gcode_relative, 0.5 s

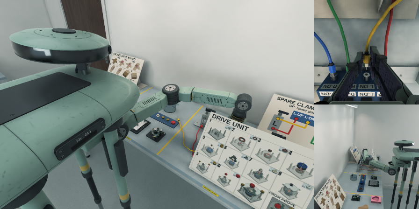R 595 -493 55, 0 0 -100, 11 99 0, 14. Base. Camera -143 -449 681, 72 42 -55, 51 -86 2

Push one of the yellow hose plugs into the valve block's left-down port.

G91 G1 X14.9 Y-2.4 Z-2.0 A0.0 B0.1 C0.5 S6.6
